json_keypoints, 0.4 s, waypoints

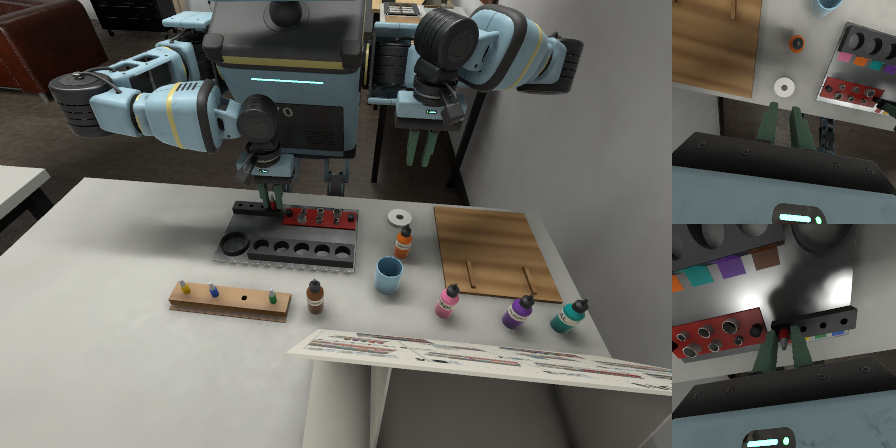R 378 -9 43, 0 1 -100, 2 -100 -1, 19. L 381 297 191, 0 0 -100, -1 -100 0, 18. Base. Camera 925 183 543, -70 -5 -71, -10 100 2
{"right": {"points": [378.4, -9.6, 163.3, 377.7, 11.0, 43.5, 378.3, -28.5, 43.2]}, "left": {"points": [381.1, 297.0, 311.4, 381.3, 278.3, 191.3, 381.5, 316.5, 191.4]}, "base": [0.0, 0.0, 0.000]}

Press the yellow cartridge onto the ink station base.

{"right": {"points": [378.3, -9.8, 171.1, 377.9, 11.0, 51.3, 378.5, -28.5, 50.9]}, "left": {"points": [381.0, 297.0, 311.2, 381.1, 278.2, 191.1, 381.3, 316.4, 191.2]}, "base": [-0.2, 0.3, 0.000]}
